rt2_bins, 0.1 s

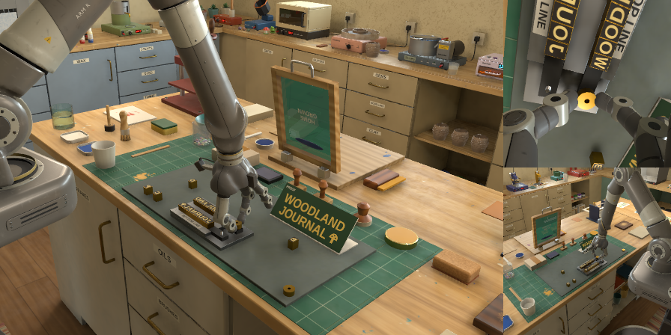R 517 -181 51, 15 1 -99, 99 4 15, 17, tips 0 -22 176, 30 108 170, 0 19 178, -30 100 174. Base. Camera -332 -832 693, 74 53 -42, 59 -81 2

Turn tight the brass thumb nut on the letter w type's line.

0 128 128 128 128 128 88 251 128 128 128 128 128 128 128 128 128 128 128 128 128 128 128
